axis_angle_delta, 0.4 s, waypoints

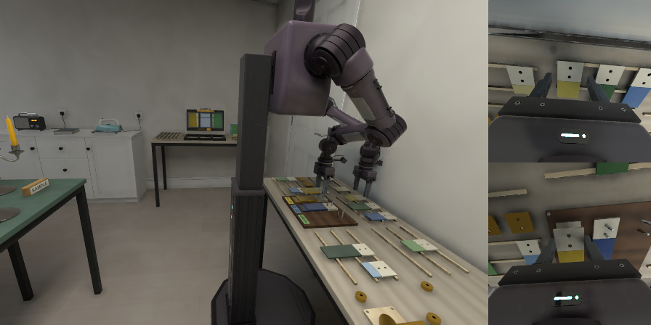R 272 93 70, 0 0 -100, 1 -100 0, 55. L 493 99 49, 0 0 -100, 1 -100 0, 69. Base. Camera -266 -824 478, 16 95 -28, 99 -15 4

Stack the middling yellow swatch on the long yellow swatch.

right position: 0.0 0.0 -0.2; gripper: 4.5
left position: 0.0 0.0 -1.5
base: 0.0 0.0 0.0
